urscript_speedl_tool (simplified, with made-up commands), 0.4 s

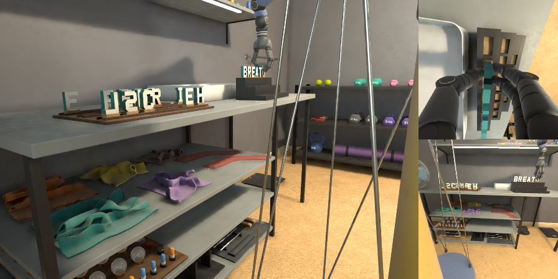R 319 -61 1704, 4 100 -2, 85 -4 -53, 11, tips 0 -18 176, 15 16 178, -15 16 178. Base. Camera 906, 0 21 98, 100 2 0

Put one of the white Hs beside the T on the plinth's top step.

speedl(in_tool([0.000, -0.003, 0.028, 0.00, 0.00, 0.00]), a=5)
rq_move(255)
set_thumb([0.000, 0.000, 0.000])
set_index([0.000, 0.000, 0.000])
set_middle([0.000, 0.000, 0.000])
set_base([0.000, 0.000, 0.000])
